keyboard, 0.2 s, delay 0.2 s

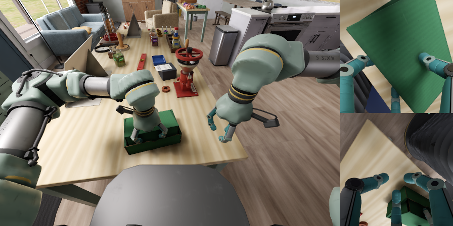R 172 348 239, 0 100 0, -94 0 -34, 33, tips 0 -25 146, 21 12 146, -21 12 147. L -81 413 281, -4 99 15, -26 -15 95, 82, tips 0 53 146, 39 -25 147, -40 -25 146. Base. Head 0 47. Camera 1297, 0 73 68, 100 0 0

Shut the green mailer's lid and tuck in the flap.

L> d1 f2 s3 k6 l2 z10 thumb 0 1 0 index -3 0 0
